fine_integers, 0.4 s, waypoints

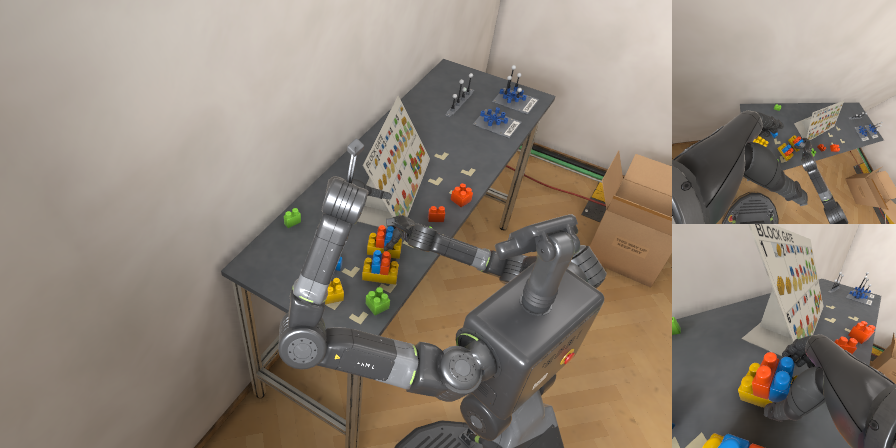R 597 -169 75, 45 23 -86, 61 -79 11, 78, tips 15 1 124, 21 94 126, 4 94 125, -13 92 122, -28 94 107. L 374 163 637, 0 -82 -58, -93 -21 30, 96, tips 15 12 123, 21 -106 124, 4 -106 125, -13 -107 122, -28 -104 102. Base. Camera -334 830 1540, 53 -44 -72, -64 -77 0
59682,-16922,7521,-27993,-10043,-7966,7827,1485,90,12428,2096,9440,12551,363,9395,12534,-1261,9245,12170,-2773,9396,10748,37441,16269,63682,18769,-12742,6555,9600,1503,1198,12309,2111,-10567,12423,398,-10621,12530,-1256,-10691,12154,-2815,-10439,10221,0,0,0

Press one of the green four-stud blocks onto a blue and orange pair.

59633,-16908,10383,-27829,-10082,-8088,8099,1496,-94,12416,2092,9463,12544,366,9479,12528,-1256,9447,12145,-2763,9538,10696,37442,16336,63672,18752,-12765,6543,9600,1502,1195,12310,2112,-10562,12425,398,-10616,12531,-1257,-10692,12153,-2816,-10436,10223,-1,3,-2
